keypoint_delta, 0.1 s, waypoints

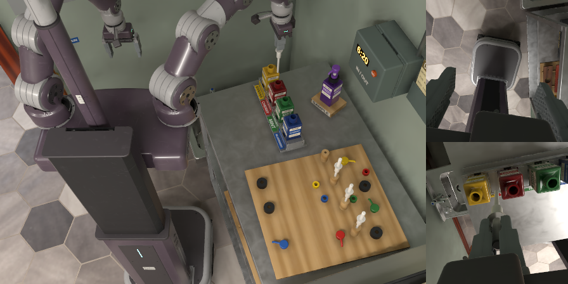R 146 1193 1173, 0 100 0, 25 0 -97, 11. L -409 1175 1158, 0 100 0, 100 0 -3, 94. Base. Camera 1511, -7 84 54, 100 8 0

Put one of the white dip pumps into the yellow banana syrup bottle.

R479500545500499495498499504 L500500499500500500500501500 B500500500
